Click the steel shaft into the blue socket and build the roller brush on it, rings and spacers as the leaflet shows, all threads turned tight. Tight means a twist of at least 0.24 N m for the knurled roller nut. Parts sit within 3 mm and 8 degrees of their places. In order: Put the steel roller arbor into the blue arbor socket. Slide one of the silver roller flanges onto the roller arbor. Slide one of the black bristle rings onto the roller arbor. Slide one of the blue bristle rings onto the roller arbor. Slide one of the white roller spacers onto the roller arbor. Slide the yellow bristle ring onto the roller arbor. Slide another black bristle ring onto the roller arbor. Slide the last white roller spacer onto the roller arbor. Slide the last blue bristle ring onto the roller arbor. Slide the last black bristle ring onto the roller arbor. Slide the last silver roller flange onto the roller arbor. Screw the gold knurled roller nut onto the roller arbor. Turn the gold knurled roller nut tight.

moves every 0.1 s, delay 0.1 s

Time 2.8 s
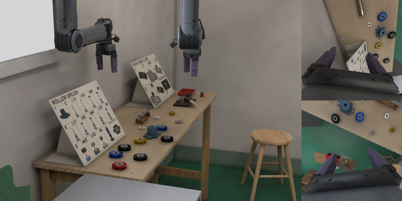C515 R549604774500600500475500597094e539550684 L448603786504600504572500430094e419555700

hold
B500499502
B500496507
B501491513
B502486520
B502482527
B502478534
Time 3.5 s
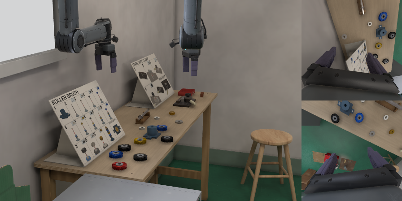C515 R548604776500600500471500596094e542550686 L447603785504600504574500433094e421555697

B503475540
B504471545
B505467550
B505463556
B505461561
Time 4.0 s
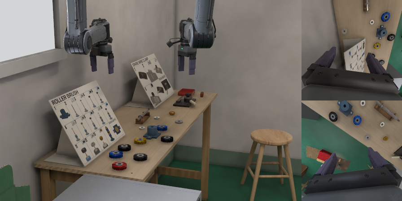C515 R544604784500600500456500590094e553550694 L443603776503600504584500446094e431555685

B506458565
B507455569
B508453573
B508452576
B508450578
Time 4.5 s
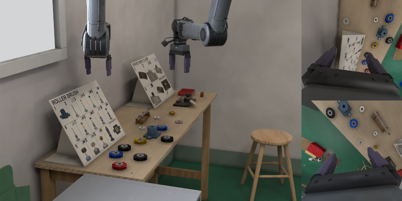C515 R536605795500600500435500576094e567550710 L440603761502600505595500469094e452555671

B508448580
B508447581
B509447582
B509447582
B509447582
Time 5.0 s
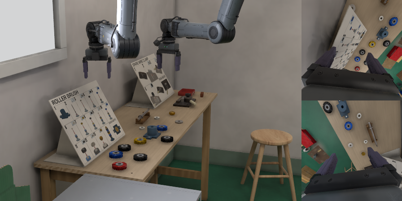C515 R522605805500600500414500552094e578550734 L441603743500600505600500500094e481555661

B509448581
B508449580
B508450578
B508452576
B507453572
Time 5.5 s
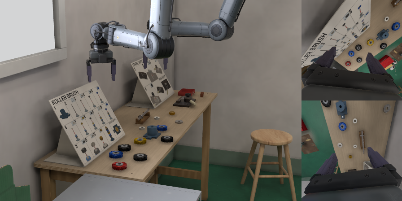C515 R506605810500600500403500523094e581550759 L448603726499600505595500531094e511555660

B506455569
B506458565
B506461561
B505464556
B505468550
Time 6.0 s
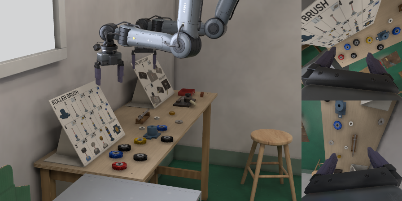C515 R491604810500600500400500497094e577550781 L457603715497600505584500554094e536555667

B504471544
B503475539
B502479533
B502483527
B502487520
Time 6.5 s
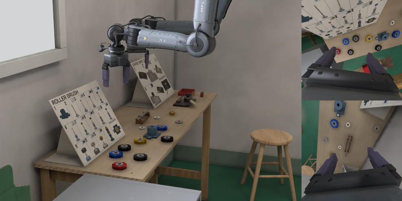C515 R483604809500600500402500480094e572550794 L465603709497600504574500568094e550555674

B501491513
B500496507
hold
hold
hold
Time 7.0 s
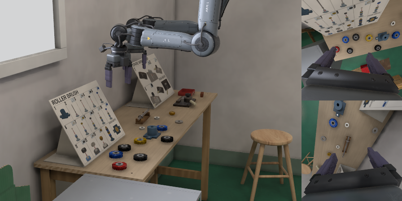C515 R480604807500600500403500476094e570550797 L467603707496600504571500571094e553555676

hold
R500502500 L500502500
R500507500e500507500 L500507500e500507500
R500513500e500514500 L500513500e500514500
R500518500e500519500 L501518500e500519500
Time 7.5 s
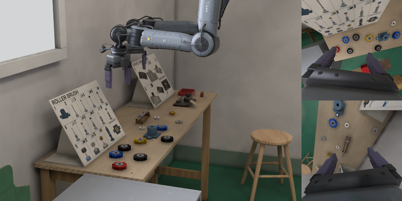C515 R480606808500600500403500476094e570551797 L467604707496600504571500571094e553556677

R500522500e500520500 L500523500e501520501
R500526500e500521500 L500526500e501521502
R500524500e500521500 L500523500e500521501
R500520500e500521500 L500520500e500521499
R500520500e500521500 L500521500e500521500
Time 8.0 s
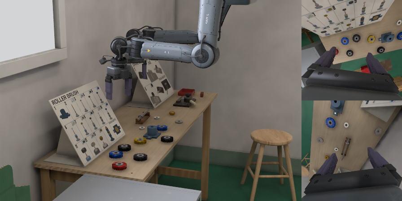C515 R480619808500600500403500476094e570562797 L467617707497600504571500571094e554567677

R500522500e500521500 L500521500e500521500
R500521500e500521500 L500520500e500521500
R500519500e500521500 L500519500e500521499
R500520500e500521500 L500520500e500521500
R500521500e500521500 L500521500e500521500
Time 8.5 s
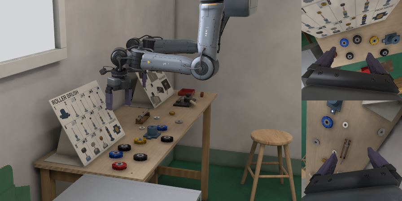C515 R480630808500600500403500476094e570574797 L467628707496600504571500571094e554579677

R500521500e500521500 L500521500e500521500
R500521500e500521500 L500521500e500521500
R500519500e500521500 L500519500e499521499
R500514500e500520500 L500514500e499520497
R500507500e500512500 L500507500e499512498
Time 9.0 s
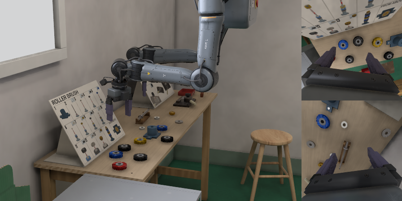C515 R480641808500600500403500476094e570585797 L467640707496600504571500571094e554591677

hold
L499500500
hold
hold
hold
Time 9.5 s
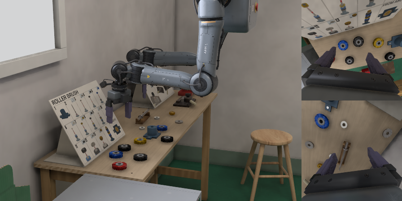C515 R480643808500600500403500476094e570588797 L467642707496600504571500571094e553594676

hold
R499499503501498501500
R498498507502495502500
R498497512504491502500
R497496516506487503500
R495494520508483504500
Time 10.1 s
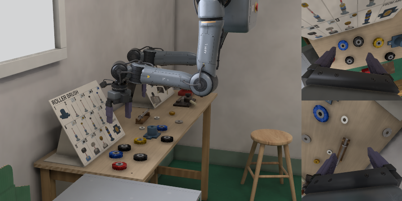C515 R479642812497600504406499466094e571589799 L467642707496600504571500571094e553594676

R495492524509480505500
R495490526511476504500
R495488527513473504500
R494486528515470503500e512499525
R495485527516467502500e514498526
